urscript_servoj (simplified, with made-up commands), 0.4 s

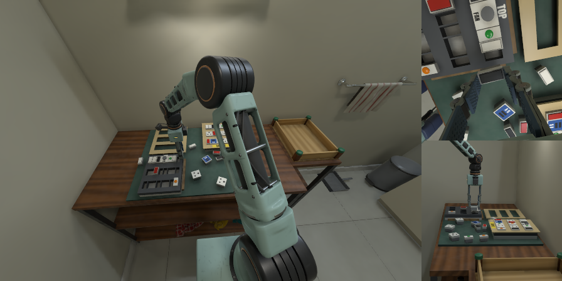R joints -17 41 16 89 -13 52 -57, 516 253 126, -1 -1 -100, 100 6 -1, 43. Torso joints 420. Base. Camera 2 129 709, 71 -5 -70, -8 -100 0
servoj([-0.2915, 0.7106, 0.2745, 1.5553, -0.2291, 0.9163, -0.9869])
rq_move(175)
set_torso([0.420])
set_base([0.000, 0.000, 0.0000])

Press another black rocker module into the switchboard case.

servoj([-0.3351, 0.7567, 0.2612, 1.4859, -0.2252, 0.9258, -0.9138])
rq_move(195)
set_base([0.000, 0.000, -0.0001])
